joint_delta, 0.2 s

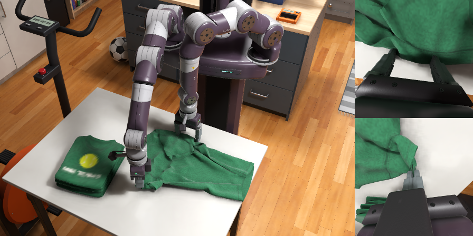R joints -4 67 30 37 0 43 -104, 592 -151 838, 5 0 -100, 95 31 5, 4. L joints -46 52 25 100 -6 2 -138, 295 -48 817, 0 1 -100, -16 -99 -1, 80. Torso joints 790. Base. Camera 1371 232 1984, -69 -21 -69, -28 96 -1

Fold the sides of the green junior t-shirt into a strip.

R502518489487500504497496 L497514472533529478474500 B500500500
